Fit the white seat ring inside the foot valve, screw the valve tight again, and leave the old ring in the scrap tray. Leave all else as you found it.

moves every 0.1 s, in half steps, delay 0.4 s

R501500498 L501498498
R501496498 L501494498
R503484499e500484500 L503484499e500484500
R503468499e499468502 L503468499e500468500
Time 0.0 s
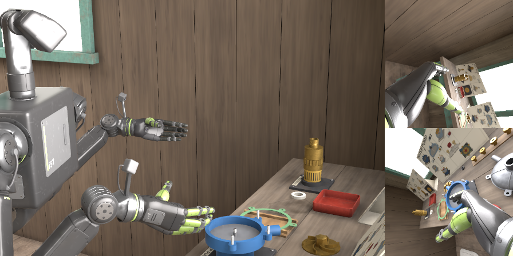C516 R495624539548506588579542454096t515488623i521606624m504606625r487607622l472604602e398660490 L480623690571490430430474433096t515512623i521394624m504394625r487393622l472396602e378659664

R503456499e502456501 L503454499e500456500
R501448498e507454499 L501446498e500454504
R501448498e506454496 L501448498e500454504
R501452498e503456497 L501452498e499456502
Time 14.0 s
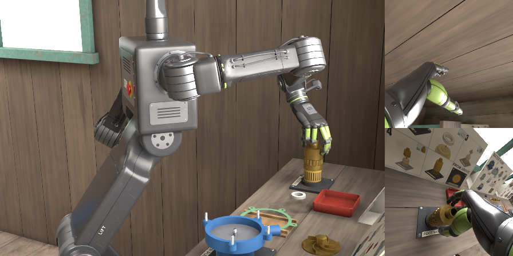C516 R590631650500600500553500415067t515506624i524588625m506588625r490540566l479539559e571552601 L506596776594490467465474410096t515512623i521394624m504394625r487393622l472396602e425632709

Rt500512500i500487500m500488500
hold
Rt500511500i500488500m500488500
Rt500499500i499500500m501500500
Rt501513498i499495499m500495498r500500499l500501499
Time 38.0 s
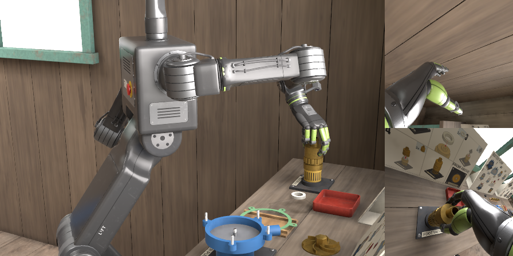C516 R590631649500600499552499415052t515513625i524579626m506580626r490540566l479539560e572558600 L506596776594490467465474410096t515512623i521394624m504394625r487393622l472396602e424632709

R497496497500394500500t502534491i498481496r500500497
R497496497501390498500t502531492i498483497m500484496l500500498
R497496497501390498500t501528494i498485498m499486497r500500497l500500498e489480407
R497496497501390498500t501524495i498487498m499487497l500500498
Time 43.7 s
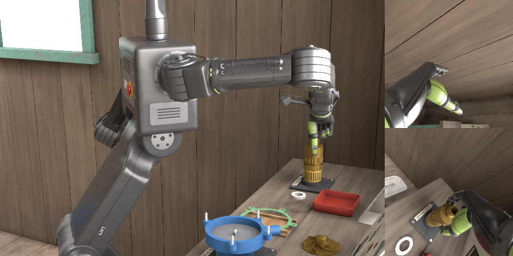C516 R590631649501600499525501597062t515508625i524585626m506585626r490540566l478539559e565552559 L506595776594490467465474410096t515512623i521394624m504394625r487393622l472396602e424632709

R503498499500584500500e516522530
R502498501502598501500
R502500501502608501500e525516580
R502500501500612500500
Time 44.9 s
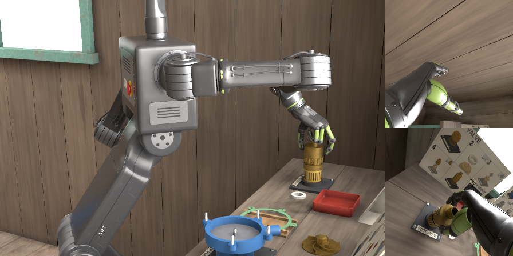C516 R590631649500600500582500442062t515508625i524585626m506585626r490540566l479539559e573561590 L506596776594490467465474410096t515512623i521394624m504394625r487393622l472396602e424631709

hold
Rt500510500i500490500m500495500
R498498499500498500500
R498498499t500504500i500495500m500494500
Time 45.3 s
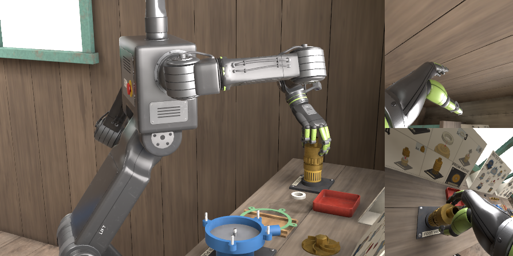C516 R590631650501600499551499414062t515508625i524585626m506585626r490540566l479539559e572558600 L506596776594490467465474410096t515512623i521394624m504394625r487393622l472396602e425631709

R499498497500496500500t500497500m500494500
R499498497500490500500t500505499i499495499m500497499
R499498497500478500500t501520496i499489498m500492497r500500498l500500498
R498498499501442498500t502534492i498483497m500486496r500500497
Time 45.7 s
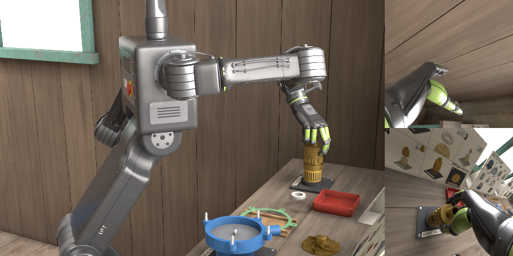C516 R590631649500600499552499414052t515513625i524579626m506582626r490540566l479539559e572558600 L506596776594490467465474410096t515512623i521394624m504394625r487393622l472396602e425631709

R499498497501408498500t502536490i498481496m500484495l501500497e500466442
R497496497500392500500t502536490i498480496m500483495r500500497
R497496497500390500500t502534492m500484496r500500497l501501498
R497496497500390500500t502531493i498482497m500485497l500500498e489480407
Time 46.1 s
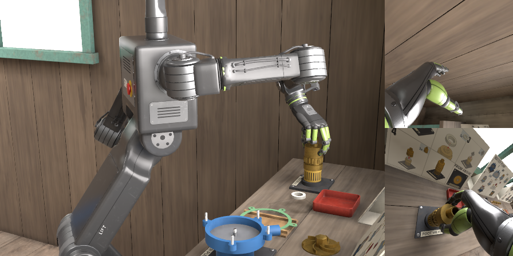C516 R590631649500600499559499419050t516514624i524578625m506579625r490540565l479539559e572558599 L506596776594490467465474410096t515512623i521394624m504394625r487393622l472396602e425631709

R497496497501388498500t501527494i498484497m500487497r500500497l500500498e482478404
R497496497501388498500t501523496i499487498m500489498l500500498
R497494497501392498500t500519497i499488499m500491498r500501497l500501498e475482425
R497494497500404500500t500516498i499489499m500491498l500501498
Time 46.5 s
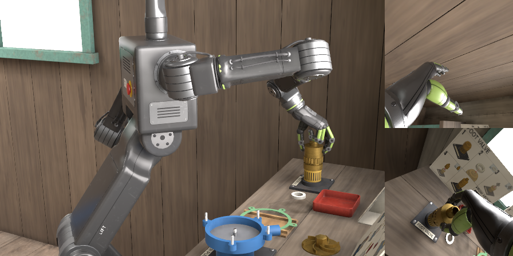C516 R590631650500600499598500480048t515515624i524578625m506579625r490540562l479540556e572552584 L506596776594490467465474410096t515512623i521394624m504394625r487393622l472396602e425631709

R497494497502418501500t500515498i499490499m500492498r500501498l500501498
R496494498502426501500i499488498m500491498e488440512
R499494497503444499500t501517497m500490497r499501499l500501499
R503492499503460497500t502519497i499486498m500488497e496476514
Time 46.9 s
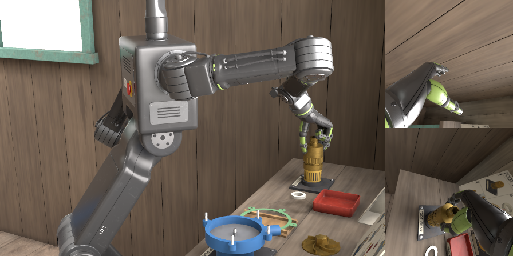C516 R590631649500600499582501558049t515515624i524579626m506580626r490540559l479540553e567548566 L506596776594490467465474410096t515512623i521394624m504394625r487393622l472396602e425631709

R503492499501468498500t503521496i498486498m500488497r499501499e502524484
R503492499501468498500t502522496r500501499e505556467
R503492499501466498500e504564465
R501492498501466498500e503562473
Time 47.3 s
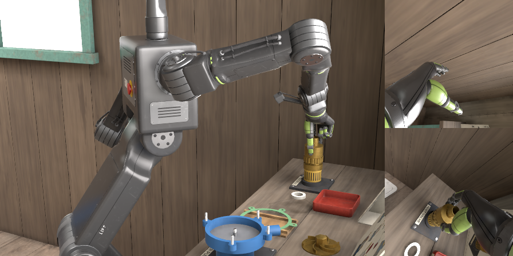C516 R589631649500600499540501592049t514515624i525579626m506580626r490541557l478541551e565538567 L507595776594490467465474410096t515512623i521394624m504394625r487393622l472396602e425631709

R501494498500454500500e504576480
R501496498498434499500e507592494
R501496498499418497500e511586520 Le499502502
R501494498501404498500
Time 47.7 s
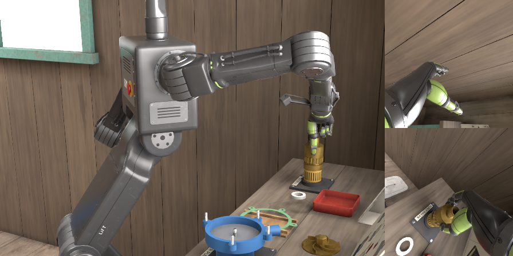C516 R590631649500600499516501599049t516515625i524578626m506579626r490542556l478542551e566547562 L506596776594490467465474410096t515512623i521394624m504394625r487393622l472396602e425631709

R501492498501398498500
R500488500501430498500
R498482499
Rt500521496i499487498
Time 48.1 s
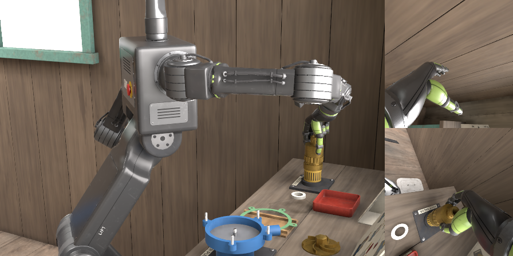C516 R589631649500600499472501596049t516515625i524578626m506579626r490543556l478542551e567564562 L506596776594490467465474410096t515512623i521394624m504394625r487393622l472396602e424632709

hold
hold
R500494500
hold
